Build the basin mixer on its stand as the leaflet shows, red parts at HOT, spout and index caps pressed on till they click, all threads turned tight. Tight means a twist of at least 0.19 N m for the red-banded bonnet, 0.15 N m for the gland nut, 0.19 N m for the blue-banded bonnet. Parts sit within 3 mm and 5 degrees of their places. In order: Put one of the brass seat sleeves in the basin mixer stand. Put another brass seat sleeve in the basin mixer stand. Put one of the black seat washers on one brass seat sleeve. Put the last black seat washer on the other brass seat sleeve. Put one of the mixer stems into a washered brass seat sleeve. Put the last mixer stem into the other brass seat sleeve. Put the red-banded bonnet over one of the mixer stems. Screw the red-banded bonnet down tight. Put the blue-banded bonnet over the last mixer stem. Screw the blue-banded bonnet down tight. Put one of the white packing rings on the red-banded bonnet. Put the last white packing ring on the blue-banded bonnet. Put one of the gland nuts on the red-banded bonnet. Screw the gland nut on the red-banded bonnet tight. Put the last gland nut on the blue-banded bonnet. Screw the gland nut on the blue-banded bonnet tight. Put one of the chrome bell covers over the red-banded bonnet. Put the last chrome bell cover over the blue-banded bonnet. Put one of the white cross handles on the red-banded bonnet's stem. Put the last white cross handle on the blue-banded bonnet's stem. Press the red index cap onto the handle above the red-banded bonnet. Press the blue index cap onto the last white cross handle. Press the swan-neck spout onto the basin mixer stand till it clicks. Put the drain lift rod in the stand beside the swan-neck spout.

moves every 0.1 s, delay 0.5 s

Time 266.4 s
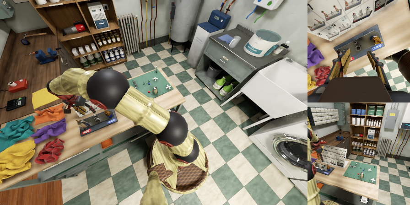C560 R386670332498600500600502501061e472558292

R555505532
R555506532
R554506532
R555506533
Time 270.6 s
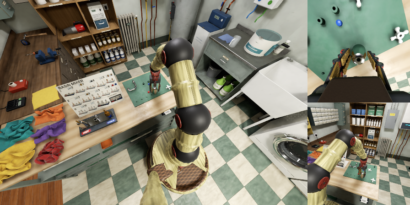C560 R504702403499600500600501501061e523559330

hold
hold
hold
hold
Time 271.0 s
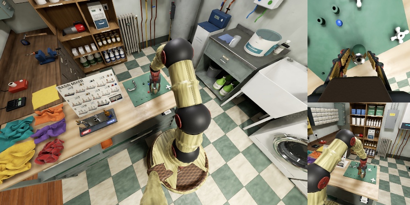C560 R504702403499600500600501501061e523559330

hold
hold
hold
R500489499
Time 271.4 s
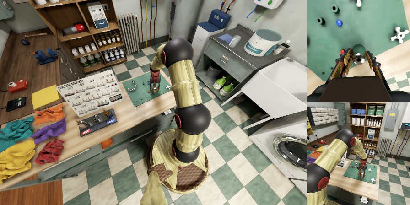C560 R504702403499600500600501501049e523559330

R496480497
R484472489
R471469479
R460468472
R453471468
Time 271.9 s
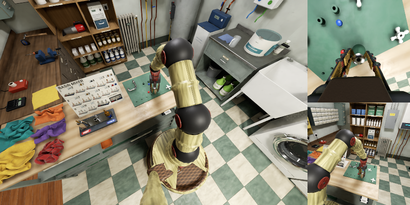C560 R504702403500600500600500501049e523559329

R451474467
R451476467
R450477467
R450478466
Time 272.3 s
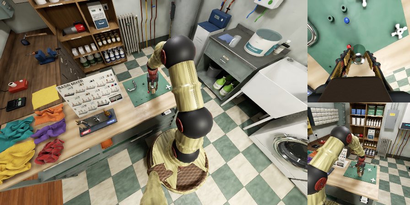C560 R497692398500600500600500501049e521553322

R450479466
R450481465
R450482465
R449482466500500501500
